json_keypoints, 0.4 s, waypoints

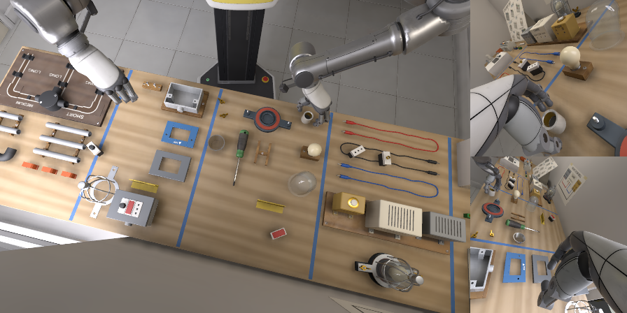R 512 -333 1083, 0 0 -100, 70 71 0, 11, tips 17 32 123, 18 70 124, 7 47 80, -11 43 71. L 487 235 881, 0 0 -100, -64 -76 0, 57, tips 13 -14 134, 25 -88 135, 6 -87 135, -11 -43 72. Base. Camera 865 -52 1675, -27 2 -96, 2 100 2
{"right": {"points": [512.4, -333.0, 1203.4, 501.4, -344.2, 1083.4, 522.9, -322.4, 1083.3], "thumb": [16.6, 31.8, 122.5], "index": [18.2, 70.3, 123.6], "middle": [6.7, 46.8, 80.3], "ring": [-10.8, 43.4, 71.3]}, "left": {"points": [486.9, 234.6, 1000.9, 462.4, 205.1, 880.8, 512.2, 264.2, 881.0], "thumb": [12.6, -14.1, 134.1], "index": [25.1, -87.9, 135.3], "middle": [6.4, -87.4, 135.2], "ring": [-10.9, -43.4, 71.7]}, "base": [0.0, 0.0, 0.000]}

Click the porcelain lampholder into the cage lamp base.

{"right": {"points": [513.0, -333.3, 1203.0, 502.0, -344.3, 1083.0, 523.3, -322.7, 1082.9], "thumb": [16.9, 31.7, 122.5], "index": [18.0, 69.6, 123.5], "middle": [6.6, 46.9, 80.5], "ring": [-10.8, 43.8, 71.2]}, "left": {"points": [487.3, 234.4, 1001.1, 465.2, 207.7, 881.0, 510.3, 261.3, 881.2], "thumb": [13.6, -19.1, 134.1], "index": [25.1, -82.9, 135.3], "middle": [6.4, -82.4, 135.2], "ring": [-10.9, -42.6, 71.0]}}
